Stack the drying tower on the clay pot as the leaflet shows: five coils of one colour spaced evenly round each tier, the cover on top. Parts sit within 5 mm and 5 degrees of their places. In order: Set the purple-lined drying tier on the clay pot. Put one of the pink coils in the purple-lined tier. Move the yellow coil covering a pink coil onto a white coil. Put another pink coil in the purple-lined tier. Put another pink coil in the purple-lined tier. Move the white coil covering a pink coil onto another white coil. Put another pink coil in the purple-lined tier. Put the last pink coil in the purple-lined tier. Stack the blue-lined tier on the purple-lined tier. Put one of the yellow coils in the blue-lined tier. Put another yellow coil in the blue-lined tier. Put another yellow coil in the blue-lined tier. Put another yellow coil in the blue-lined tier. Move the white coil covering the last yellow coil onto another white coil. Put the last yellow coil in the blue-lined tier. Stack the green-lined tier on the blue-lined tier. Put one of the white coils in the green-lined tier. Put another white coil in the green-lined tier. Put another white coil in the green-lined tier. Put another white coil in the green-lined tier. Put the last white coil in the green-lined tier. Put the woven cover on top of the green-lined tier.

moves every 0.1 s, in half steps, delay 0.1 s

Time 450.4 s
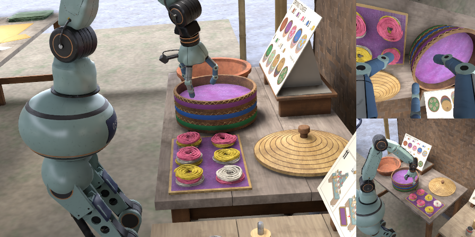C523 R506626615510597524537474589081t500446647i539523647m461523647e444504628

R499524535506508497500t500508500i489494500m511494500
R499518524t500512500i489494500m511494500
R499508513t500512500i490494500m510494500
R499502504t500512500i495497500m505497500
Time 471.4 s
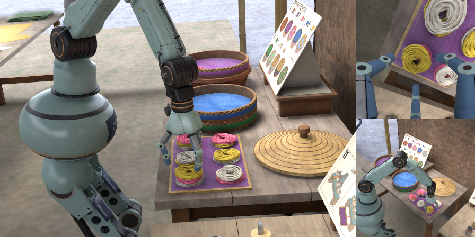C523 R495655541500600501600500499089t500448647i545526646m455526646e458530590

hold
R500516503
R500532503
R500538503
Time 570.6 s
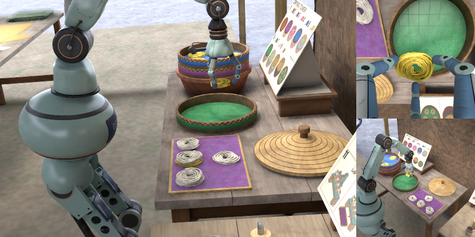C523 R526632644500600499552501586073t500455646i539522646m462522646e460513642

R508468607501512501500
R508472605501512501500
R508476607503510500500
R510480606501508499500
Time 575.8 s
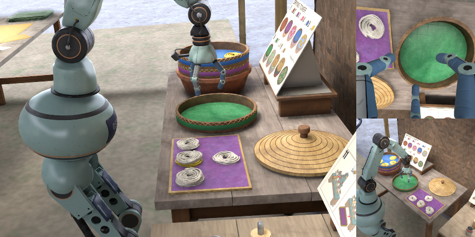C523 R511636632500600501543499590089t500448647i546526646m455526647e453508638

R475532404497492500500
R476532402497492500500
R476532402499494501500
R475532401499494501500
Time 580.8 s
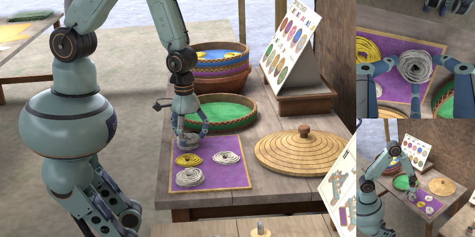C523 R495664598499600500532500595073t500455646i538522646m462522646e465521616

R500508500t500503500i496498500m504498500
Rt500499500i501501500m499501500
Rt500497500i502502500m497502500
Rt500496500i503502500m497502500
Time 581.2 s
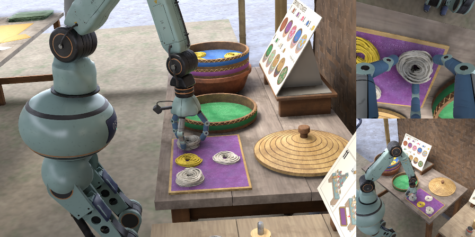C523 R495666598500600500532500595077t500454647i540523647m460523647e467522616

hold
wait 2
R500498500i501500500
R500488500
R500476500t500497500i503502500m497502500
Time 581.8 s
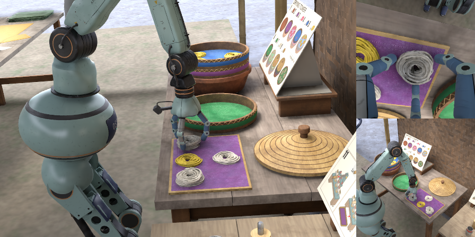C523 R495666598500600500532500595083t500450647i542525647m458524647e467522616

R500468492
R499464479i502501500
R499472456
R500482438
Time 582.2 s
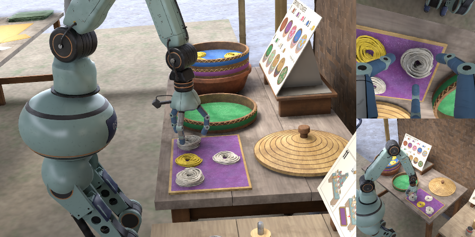C523 R495659596500600500532500595088t500448647i545526647m455526647e462518617

R500496424
R500504418
R500510426
R499510439
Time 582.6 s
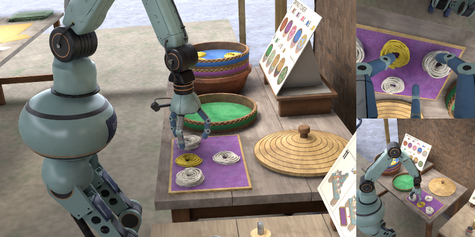C523 R495658580500600501532500595088t500448647i545526647m455526647e461520609

R500508458
R500506472
R500504486
hold
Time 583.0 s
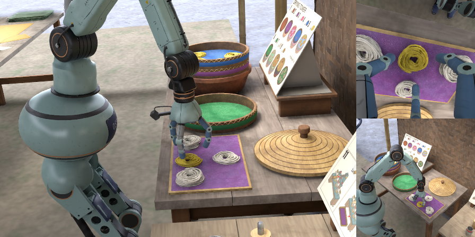C523 R495659570500600500532500595088t500448647i545526647m455526647e461523603

R500500500
hold
R500502500
R500516500
R499532501
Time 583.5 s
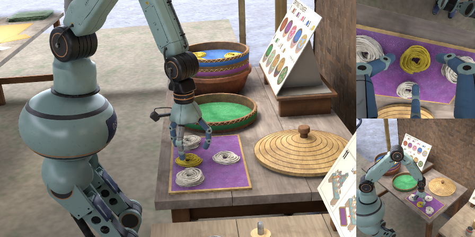C523 R495660570500600500532500595088t500448647i545526647m455526647e461524603

R499536501
R500534500t500504500i497498500m503498500
R500524500t500510499i488493499m512493499
R500512500t500504500i497498500m503498500
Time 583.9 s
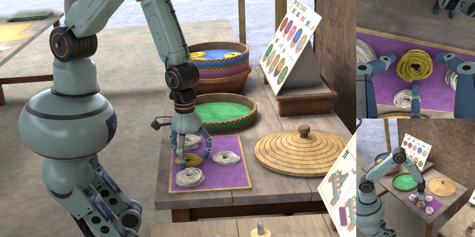C523 R495668570499600500532500595084t500450647i543525647m457525646e465528600

R499506501t500510499i488493498m513492498
R499506501500500500500t500523495i472484492m529483492
Rt500536488i458476480m544475480
Rt500533489i460478482m540477482
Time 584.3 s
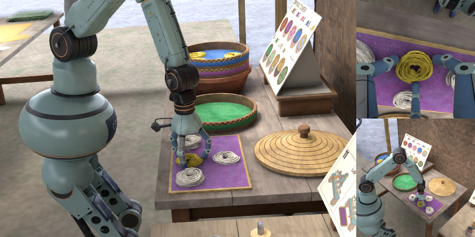C523 R495668570500600500531500595074t500455646i539522646m461523646e465529600

Rt500525493i468482488m532481488
Rt500517496i478487494m523486494
R499502499t500510499i486492498m514491498
R499490499t500503500i496497500m504496500
R500474503t500505499i493496499m507494499
R503456517t500509499i488493498m512492498
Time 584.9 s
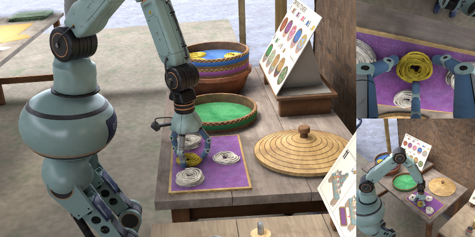C523 R495667570500600500531500595074t500455646i538522646m461523646e465528600

R507446535t500515497i482490496m518489496
R511444559t500517497i480488495m521488495
R516446581
R518452592t500515497i482489495m519489495
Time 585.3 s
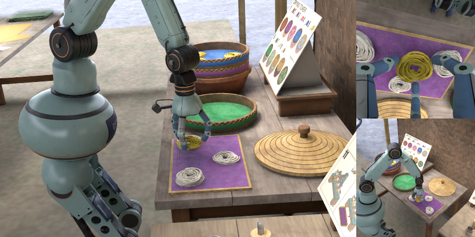C523 R497655580500600500532500595073t500455646i538521646m461522646e460520608

R520456596t500513498i484491496m517490496
R521458598t500512498i485492497m515491497
R520462599t500511498i486492497m514492497
R520464599t500510498i487492497
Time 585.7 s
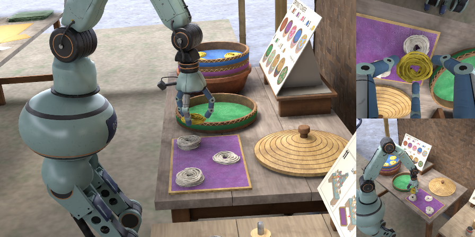C523 R501645601500600499532501595073t500455646i538521646m462522646e456512622

R521464600m513492497
R523464602t500511498m514492497
R523466602
R521468600t500513498i485492497m516491497
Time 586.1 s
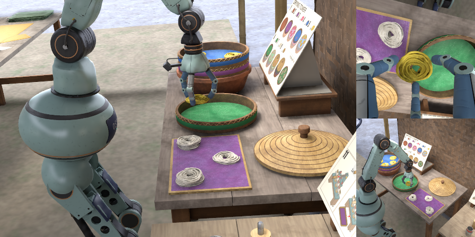C523 R505638623500600499532501595073t500455646i538521646m461522646e451508633

R523468602
R523470605
R523472605
R521474603
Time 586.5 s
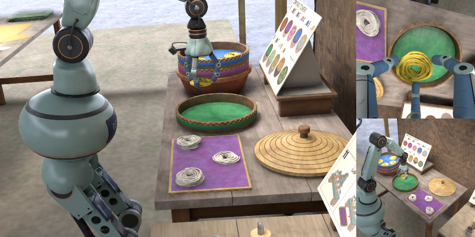C523 R510631646500600499531501595073t500455646i538521646m461522646e448506641

R523474605
R523476602t500511498i486492497m515491497
R523478605
R521482603
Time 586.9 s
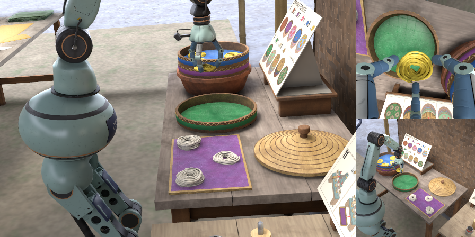C523 R514625669500600499531501595073t500455646i538521646m461522646e449506648

R521484603
R523486605
R523486605
R523490605
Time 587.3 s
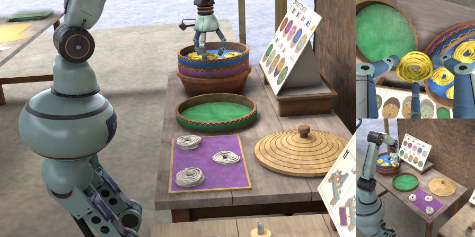C523 R518622692500600499532501595073t500455646i538521646m461522646e453510657

R523492607
R523496605
R523498607
R523500607
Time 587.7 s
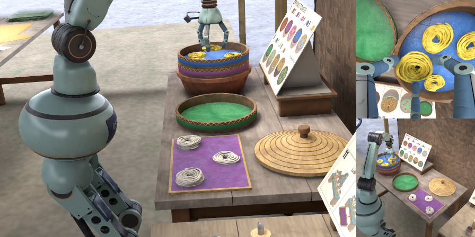C523 R523620715500600499532501595073t500455646i538521646m461522646e459517668

R521504606
R521506606
R523508602
R518510589
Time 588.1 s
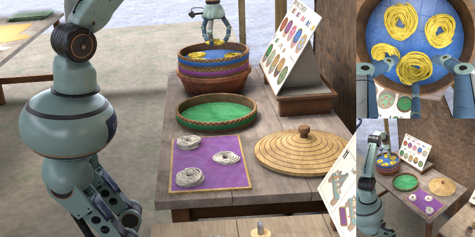C523 R527621738500600499531501595073t500455646i538521646m461522646e465529682

R516510575
R511508554
R507506535
R503502517
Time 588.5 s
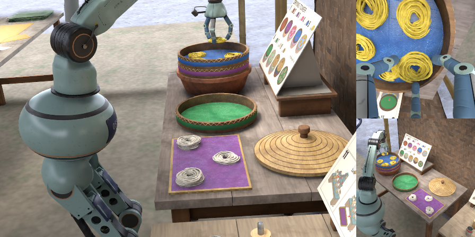C523 R530623753500600500531500595073t500455646i538521646m461522646e469543693

hold
hold
hold
R503524500
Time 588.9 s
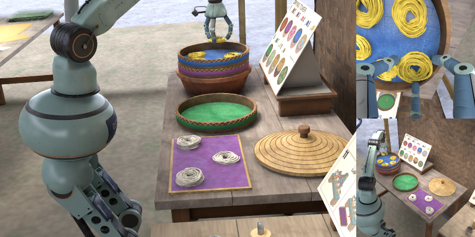C523 R530623754500600500531500595073t500455646i538521646m461522646e469545694

R504546501
R501556501
R501550501
R500534500
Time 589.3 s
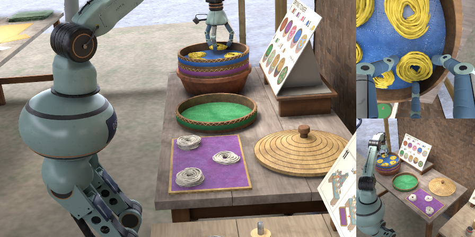C523 R531632755500600500531500595073t500455646i538521646m461522646e470548695

R500518500t500509499i490493498m511494498
R500506500t500503500i497498500m504498500
Rt500499500i501501500m499500500
Rt500497500i502502500m497501500
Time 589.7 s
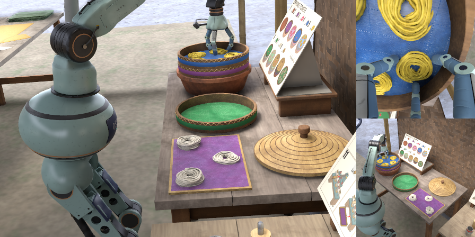C523 R531636755500600500531500595075t500454647i539521647m461523647e471550696

Rt500496500i503502500m496502500
hold
Rt500499500
hold
R500498500
R500488500
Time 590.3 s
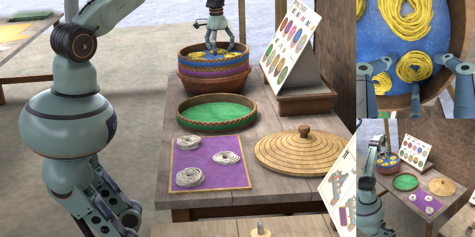C523 R531636755500600500531500595082t500450647i542523647m457525647e471550696

R500474500t500497500i503502500m498502500
R500458500
R499450499m498501500
R500456500i501501500
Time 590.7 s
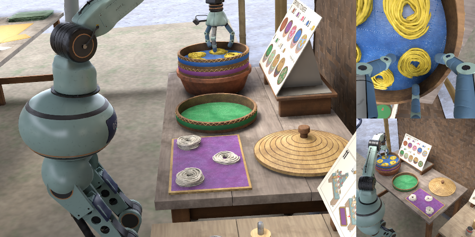C523 R531630755500600500531500595086t500448647i544525647m456526647e470548695

R500468500i501501500
R500484500
hold
hold
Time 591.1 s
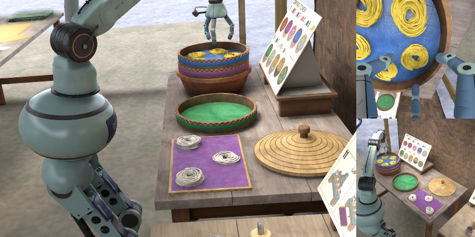C523 R531623755500600500531500595088t500448647i545526647m455526647e469546694

hold
R499498484t500512500i489494500m510494500
R496494467501498499500
R493488445t500512500i489494500m510494500
R492486426503498500500t500512500i489494500m511494500
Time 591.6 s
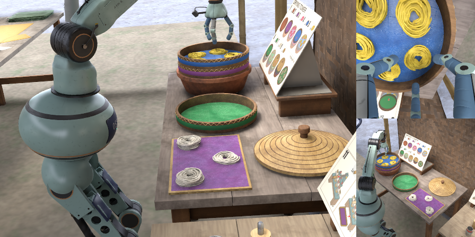C523 R531623751501600501531499595072t500457647i538522647m462522647e468542692

R489484409506496500500t500512500i489494500m511494500
R487484397506494500500t500512500i489494500m511494500
R487488391504494499500t500505498i494497498m506497498
R489494393506496497500t500516494i480489491m520489491
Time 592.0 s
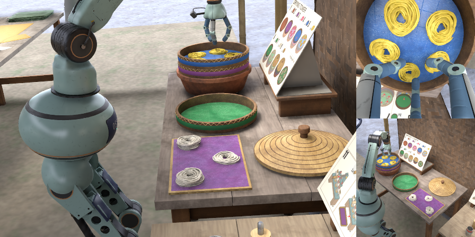C523 R529619732501600504528495596043t500471647i526515647m474515647e464526678

R487500391507494499500t500504499i494497498m506496498
R486506393506494500500t500512496i485491493m515491493
R487512391506494500500t500498501i502501502m498501502
R489518395507494499500t500493503i509505505m491505505
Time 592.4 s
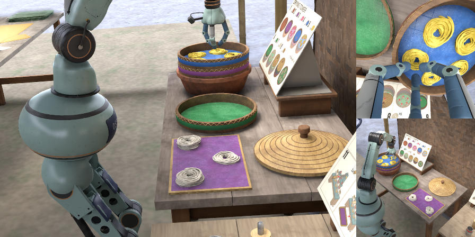C523 R526619709503599510524490597016t500482643i513508642m487508642e458515664

R489522393507494499500
R489526393507494499500m493504503
R489530398507494499500
R489534398507494499500
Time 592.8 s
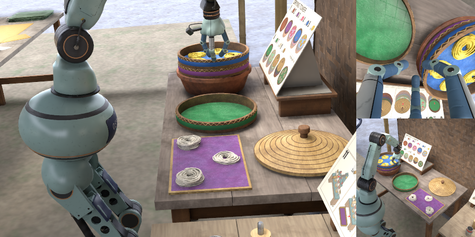C523 R524624685503599516519483597033t500475646i521512647m479512647e455510652

R490534400507494499500
R489538398506494500500
R490542397504494499500
R490544400504494499500
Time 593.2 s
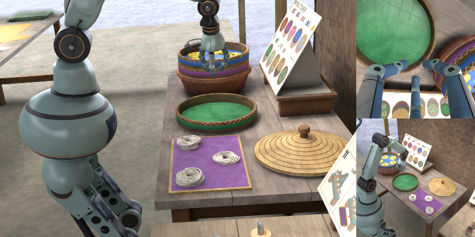C523 R522632663503597522515477596034t500475646i521513647m478513647e457510644

R490546402506494500500
R492548404506496500500
R493550405504496499500
R492548409503496497500
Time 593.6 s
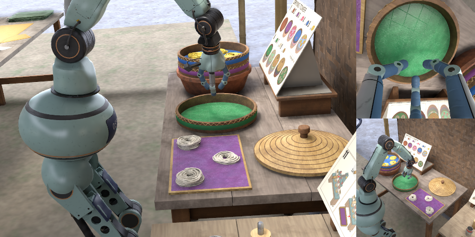C523 R520642642502596527511473596034t500475646i521513647m478513647e462515633

R492544421501498499500
R492538435
R496528453
R497520469
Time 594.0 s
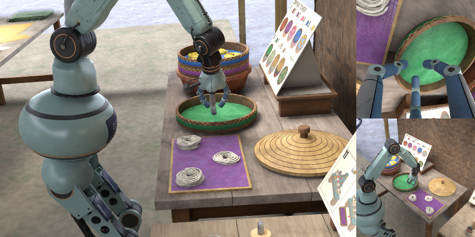C523 R518651624503595530509470595034t500475646i521513647m478513647e468521623

R497510486
hold
R500500500
hold
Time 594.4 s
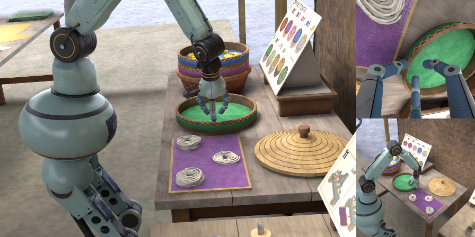C523 R518654620503596529509471595034t500475646i521513647m478513647e469523621

R500504500
R500522500
R500542500
R501548501
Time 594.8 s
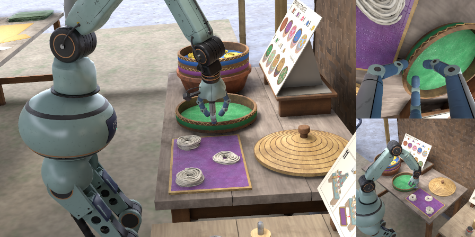C523 R518657620503596529509471595034t500475646i521513647m478513647e470524621

R500544500t500505500i495497500m504497500
R500532500
R500518500t500505500i495497500m505497500
R500506500t500505500i495497500m505498500
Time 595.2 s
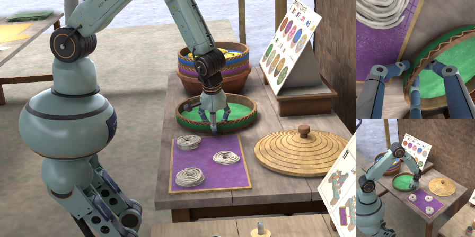C523 R518666620503596529509471595026t500479646i517510647m481510647e475530619

Rt500505500i495497500m505498500
Rt500505500i495497500m505497500
Rt500499500i495497500m505497500
Ri495497500m505497500
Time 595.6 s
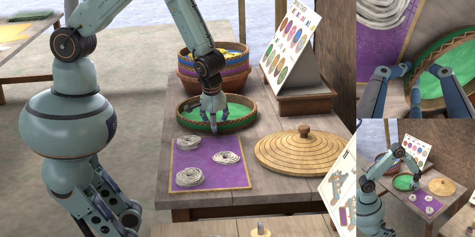C523 R518666620503596529509471595015t500484647i512507647m487508647e475530619

Ri494496499m505497499
Ri494496499m505497499
Ri495496499m505497500
Rm504497500
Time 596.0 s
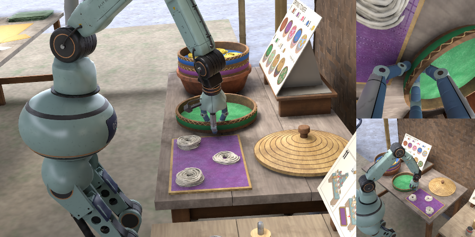C523 R518666620503596529509471595008t500481647i507504647m492505647e475530619

Rt500507497i491494494m508495495
Rt500520490i475486480m523487481
R500498500t500531480i464480463m534481465
R500486500504498499500t500533477i462478457m536480460
R500468500507498499500t500532478i462478458m535480461
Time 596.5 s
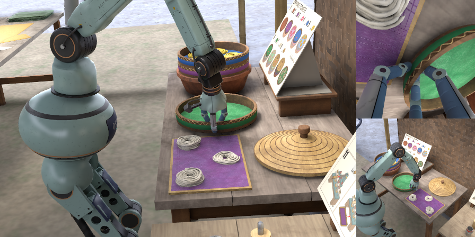C523 R518666620503596529509471595002t500484645i505503646m495503645e475530619

R500444497508500500500t500531479m535480462
R500424494
R499406487
R499394484
